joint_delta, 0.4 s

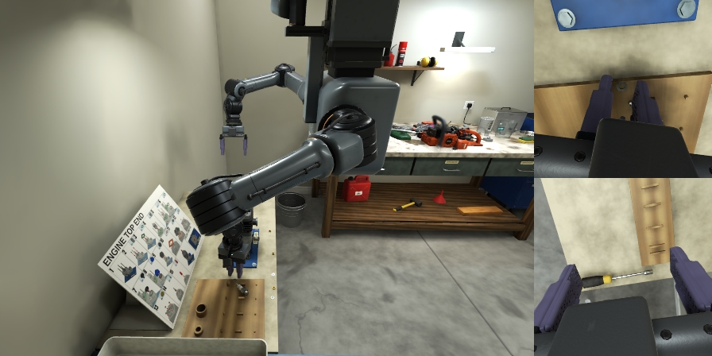R joints 119 72 -122 119 -71 16 48, 400 -325 301, 0 26 -97, 100 0 0, 94. L joints 77 31 -121 107 -57 -21 58, 348 154 41, 0 0 -100, -97 26 0, 24. Torso joints 722. Base. Camera 228 833 772, 1 -89 -46, -100 -2 0

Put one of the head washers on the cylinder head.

L479494494472521494477500
